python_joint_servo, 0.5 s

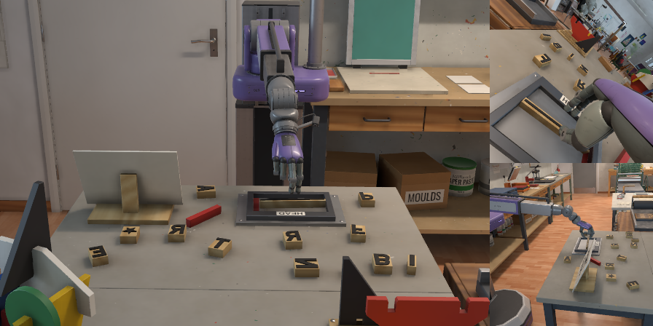R joints -5 84 187 3 -42 -4, 836 88 69, 8 1 -100, 99 13 8, 25, tips 15 28 122, 24 67 123, 7 68 123, -8 31 78, -18 32 70. Torso joints 710. Base. Camera 2327 57 673, -94 -6 -34, -6 100 0
arm.servo_j([-0.084, 1.466, 0.187, 0.046, -0.737, -0.069])
arm.gripper.move(0.025)
arm.move_thumb(0.015, 0.028, 0.122)
arm.move_index(0.024, 0.067, 0.123)
arm.move_middle(0.007, 0.068, 0.123)
arm.move_ring(-0.008, 0.031, 0.078)
arm.move_little(-0.018, 0.032, 0.070)
torso.move(0.710)
base.move(0.000, 0.000, 0.000)

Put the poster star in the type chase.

base.move(0.067, 0.040, 0.000)
